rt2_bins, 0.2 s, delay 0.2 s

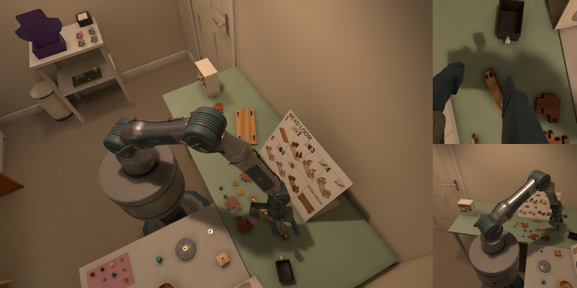R 167 -630 66, -21 -21 -96, -56 83 -6, 73. Base. Camera -147 -691 1164, 39 41 -82, 61 -78 -10

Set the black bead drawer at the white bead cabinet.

0 97 113 130 129 132 143 49 128 128 128
